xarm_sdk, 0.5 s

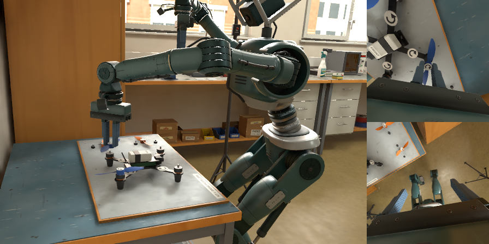R 338 -100 1101, 0 0 -100, 0 -100 0, 110. L 578 270 824, 1 -1 -100, 91 -41 1, 19. Base. Camera 488 1232 1138, -13 -96 -25, -99 12 5
right.set_servo_cartesian([337.7, -100.1, 1101.2, -179.9, 0.0, 0.0])
right.set_gripper_position(850)
left.set_servo_cartesian([578.4, 269.9, 824.2, 179.3, 0.0, 65.7])
left.set_gripper_position(146)
base.move(0.0, 0.0, 0.0)

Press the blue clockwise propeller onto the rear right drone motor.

left.set_servo_cartesian([580.2, 273.9, 820.0, 179.3, 0.0, 65.7])
left.set_gripper_position(0)
base.move(-0.2, 0.1, 0.0)
